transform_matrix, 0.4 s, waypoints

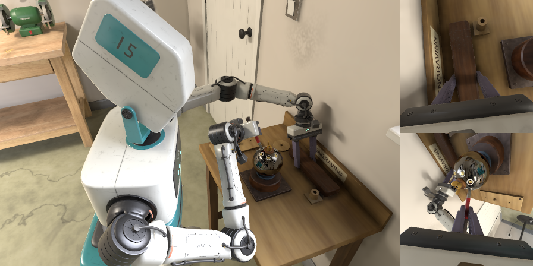R 401 236 216, 51 67 -54, -84 24 -49, 11. L 624 273 17, 11 -31 -94, -94 -33 0, 62. Base. Camera 238 -567 872, -4 78 -63, 100 1 -5
right matrix: 0.202 -0.838 0.506 0.401 -0.702 0.237 0.672 0.236 -0.683 -0.491 -0.540 0.216; gripper: 0.011
left matrix: 0.313 -0.943 0.108 0.624 -0.891 -0.332 -0.309 0.273 0.328 0.000 -0.945 0.017; gripper: 0.062
base: 0.000 0.000 0.000

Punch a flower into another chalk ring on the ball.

right matrix: 0.201 -0.838 0.508 0.402 -0.704 0.237 0.669 0.235 -0.681 -0.492 -0.542 0.214; gripper: 0.000
left matrix: 0.314 -0.944 0.106 0.624 -0.893 -0.331 -0.305 0.272 0.323 0.001 -0.946 0.017; gripper: 0.078
